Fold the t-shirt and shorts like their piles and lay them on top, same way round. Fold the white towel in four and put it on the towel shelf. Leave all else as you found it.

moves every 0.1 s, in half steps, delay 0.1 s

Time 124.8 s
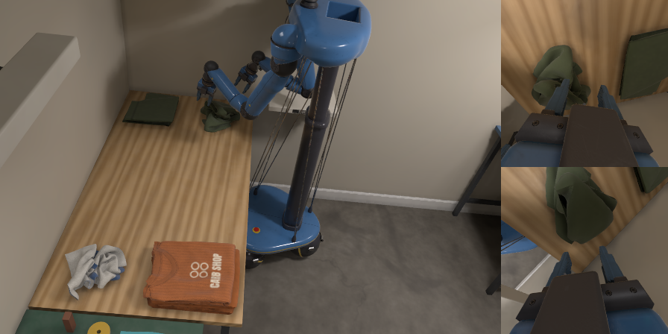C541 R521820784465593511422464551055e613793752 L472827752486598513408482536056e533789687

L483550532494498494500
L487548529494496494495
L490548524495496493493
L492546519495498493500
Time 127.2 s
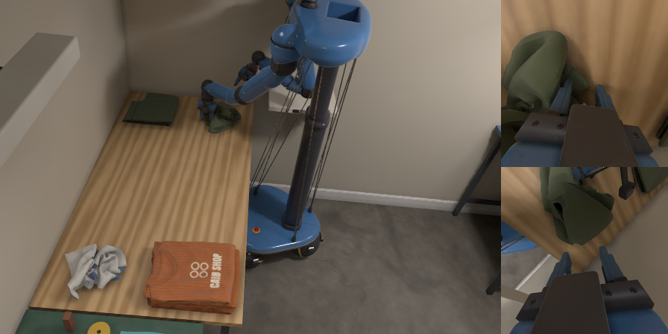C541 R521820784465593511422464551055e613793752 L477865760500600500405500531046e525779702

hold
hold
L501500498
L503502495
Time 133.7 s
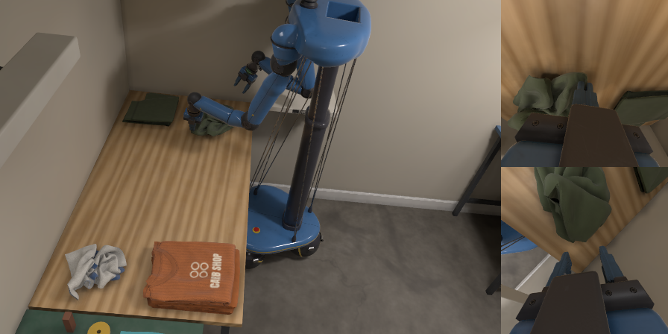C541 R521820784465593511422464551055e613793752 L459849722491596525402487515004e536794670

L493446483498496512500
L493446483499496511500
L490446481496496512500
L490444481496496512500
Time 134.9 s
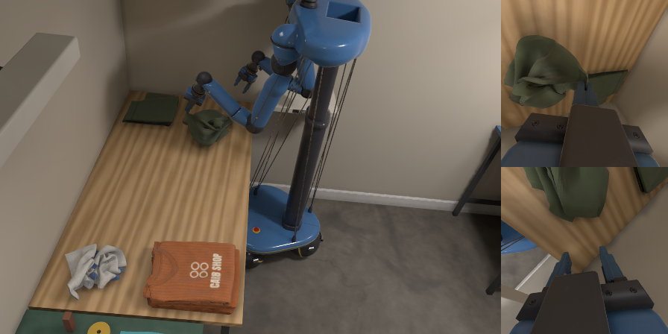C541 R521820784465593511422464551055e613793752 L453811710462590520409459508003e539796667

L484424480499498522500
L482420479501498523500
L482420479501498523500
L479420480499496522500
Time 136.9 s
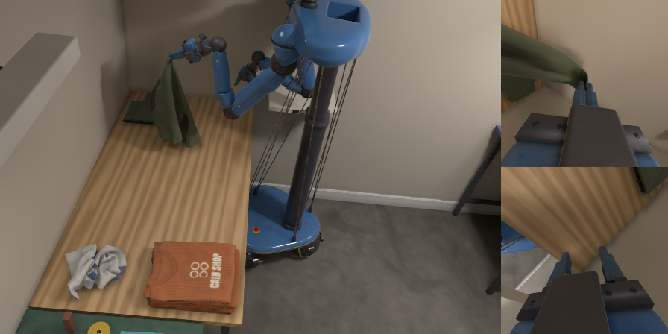C541 R521820784465593511422464551055e613793752 L437726693409538518461408501003e509780675

L493436492500498516500
L493436492500500516500
L494438494503500515500
L494438494503500515500
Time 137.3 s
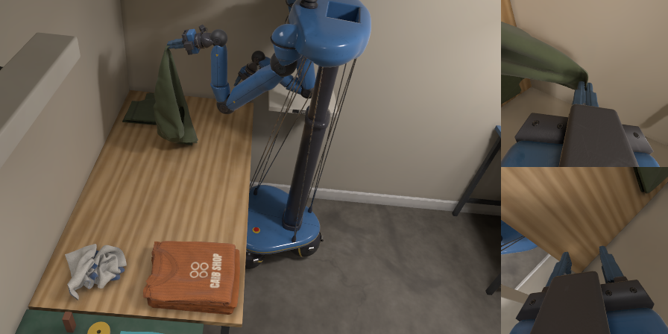C541 R521820784465593511422464551055e613793752 L435714691406529518471404500003e503776677

L496438495501500514500
L497444496501498514500
L498466499
L500488500
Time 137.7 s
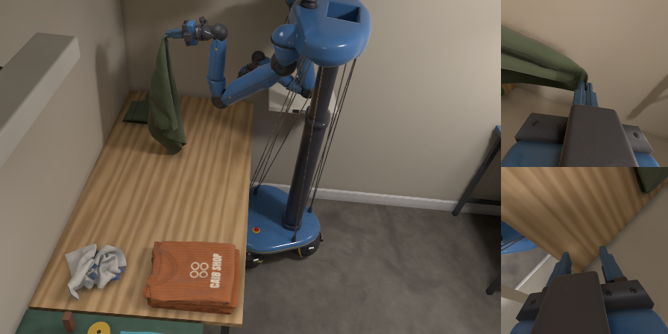C541 R521820784465593511422464551055e613793752 L434701690403519517481402498003e497770678

hold
hold
hold
hold
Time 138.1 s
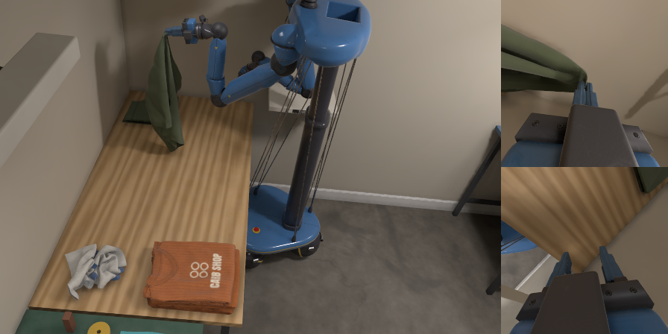C541 R521820784465593511422464551055e613793752 L434700690403518517482402498003e496769678

hold
hold
hold
hold
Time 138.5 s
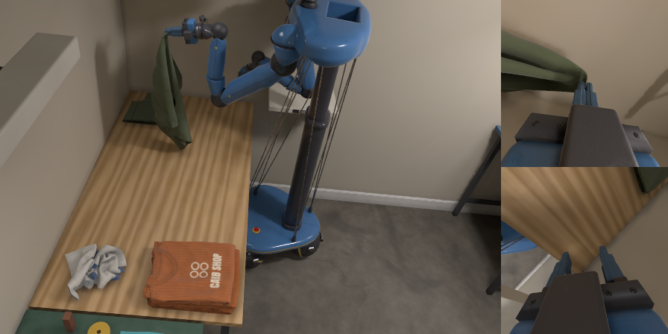C541 R521820784465593511422464551055e613793752 L434700690403518517482402498003e496769678

hold
hold
hold
hold
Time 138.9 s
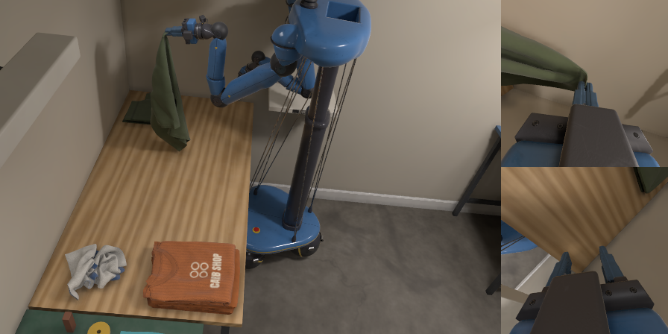C541 R521820784465593511422464551055e613793752 L434700690403518517482402498003e496769678

hold
hold
hold
hold
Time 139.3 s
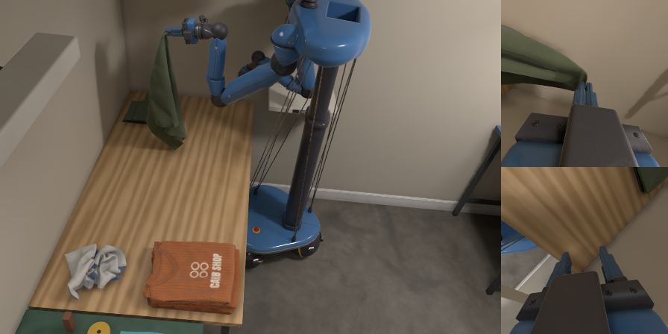C541 R521820784465593511422464551055e613793752 L434700690403518517482402498003e496769678

hold
hold
hold
hold
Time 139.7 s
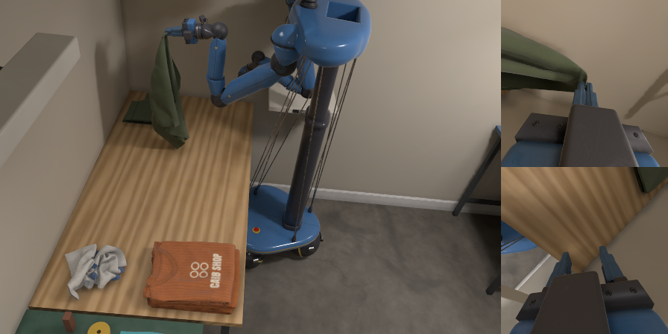C541 R521820784465593511422464551055e613793752 L434700690403518517482402498003e496769678

hold
hold
hold
hold
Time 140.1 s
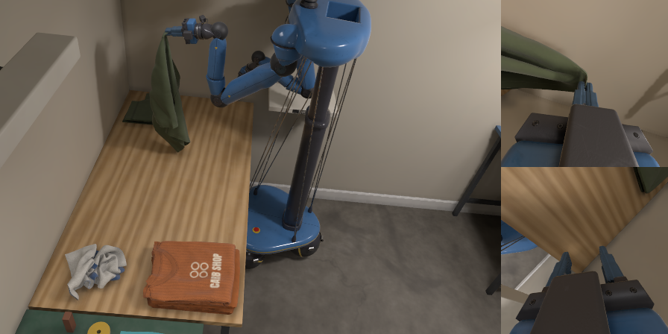C541 R521820784465593511422464551055e613793752 L434700690403518517482402498003e496769678

hold
hold
hold
hold
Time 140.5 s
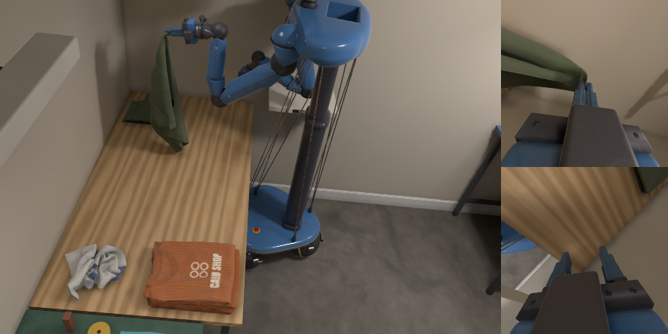C541 R521820784465593511422464551055e613793752 L434700690403518517482402498003e496769678

hold
hold
hold
hold
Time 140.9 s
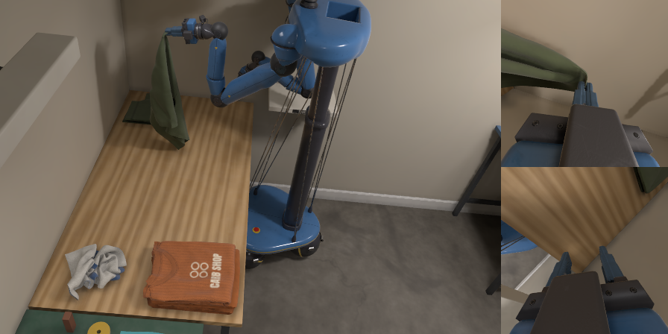C541 R521820784465593511422464551055e613793752 L434700690403518517482402498003e496769678

hold
hold
hold
hold
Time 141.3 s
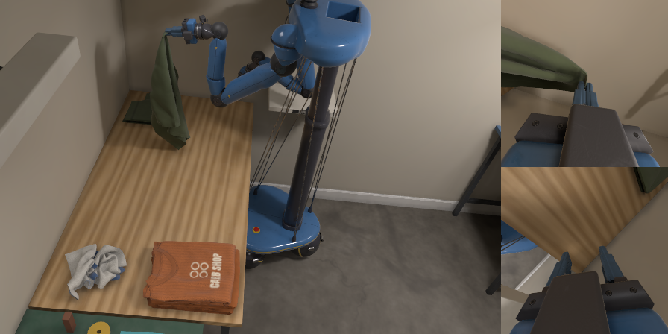C541 R521820784465593511422464551055e613793752 L434700690403518517482402498003e496769678

hold
hold
hold
hold
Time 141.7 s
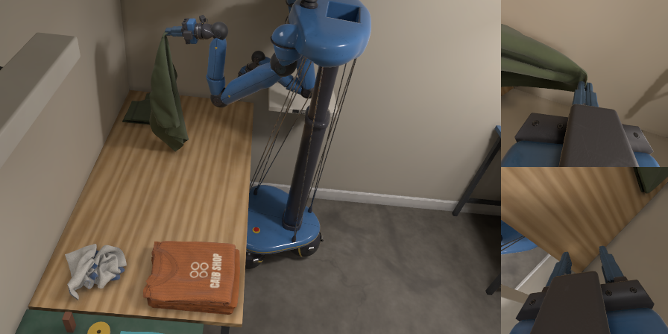C541 R521820784465593511422464551055e613793752 L434700690403518517482402498003e496769678

hold
R481490497491498504503
R460480495483496507505
R454476493480496508500 L500498500
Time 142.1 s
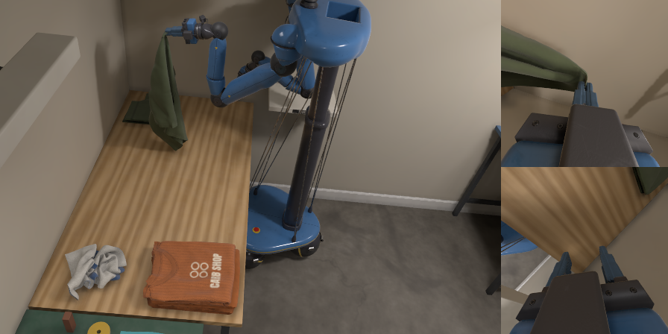C541 R520819783463593508422464552055e611794752 L434700690403518517482402498003e496769678

R453476491480496508507
R452476488479496509500
R454474485479496509503
R455472483482496508500
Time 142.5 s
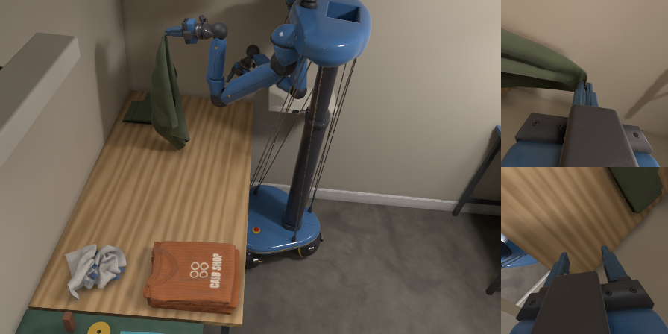C541 R509814781458590493423468555062e599797755 L434700690403518517482402498003e496769678

R456472481482496508500
R455472478479496509500
R453472477479496509505
R453470477479496509500
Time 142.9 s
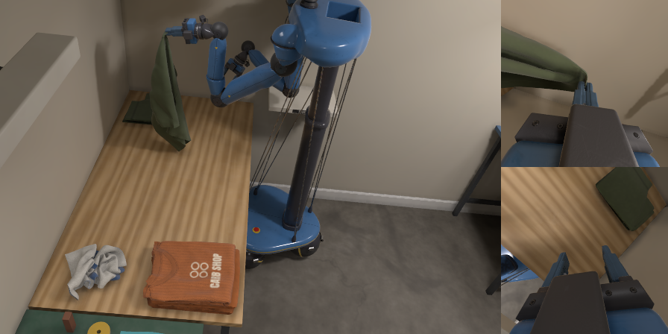C541 R497807776452584477423472557070e586799761 L434700690403518517482402498003e496769678

R453470477480496508500
R452470475480496508500
R454468471478494507500
R453468468477494506500
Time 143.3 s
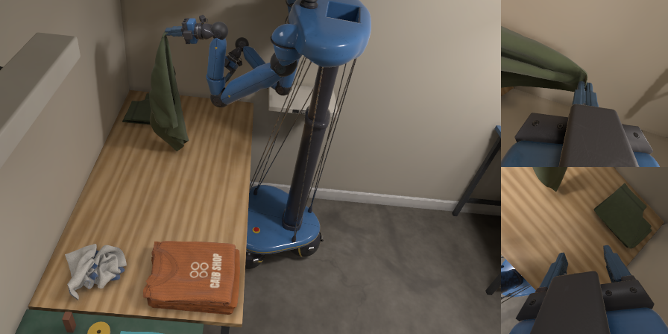C541 R487801772448578464423475559070e579799764 L434700690403518517482402498003e496769678

R453466466478494504500
R453466461478494504500
R453464457477494506500
R454464455477494506500
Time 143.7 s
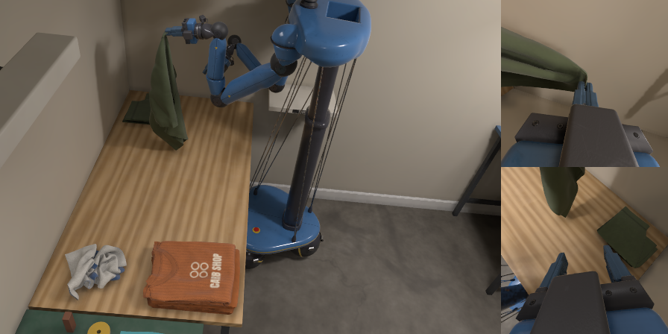C541 R475793763448567447420484558070e567797769 L434700690403518517482402498003e496769678

R453464452478494504500
R452462450478494504500
R451460447477496506500
R452462445477496506500
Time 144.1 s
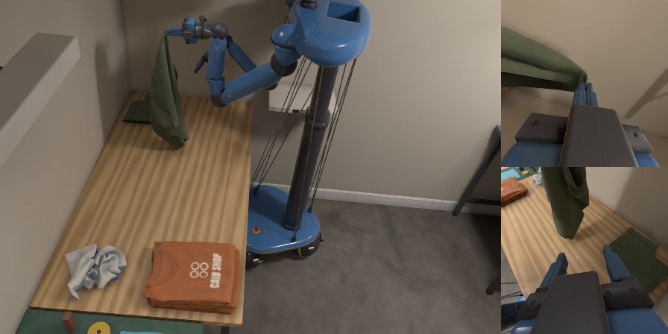C541 R466786753449557435418491557070e560795770 L434700690403518517482402498003e496769678

R453460443478494504500
R452458441478494504500
R454462442479496505500
R473478465486498504500
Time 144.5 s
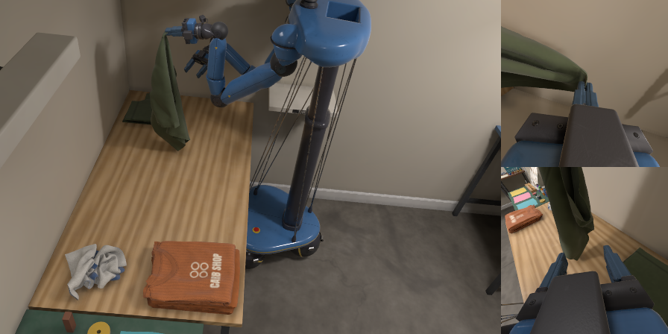C541 R454777740450543424416498554070e551793770 L434700690403518517482402498003e496769678

R494492490
hold
hold
hold
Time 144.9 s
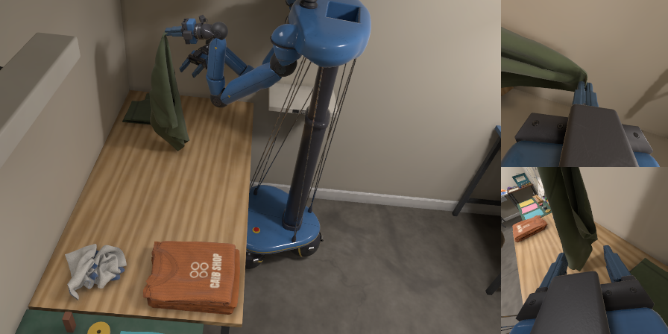C541 R451774736450537422416500554070e549792769 L434700690403518517482402498003e496769678

hold
hold
hold
hold
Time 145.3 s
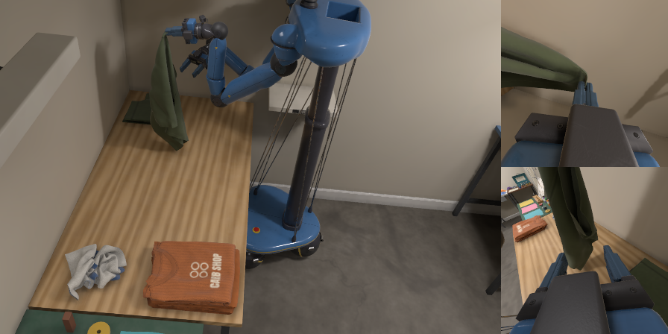C541 R451774736450537422416500554070e549792769 L434700690403518517482402498003e496769678

hold
hold
hold
hold
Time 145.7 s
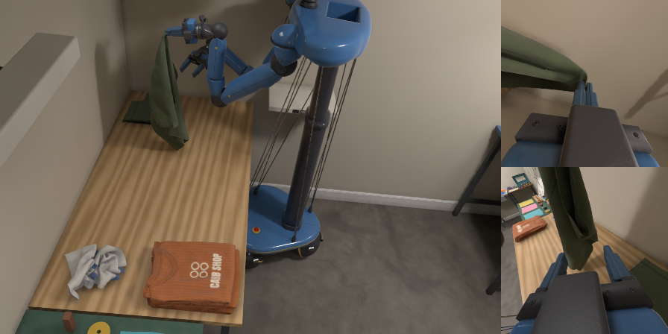C541 R451774736450537422416500554070e549792769 L434700690403518517482402498003e496769678

hold
hold
hold
hold
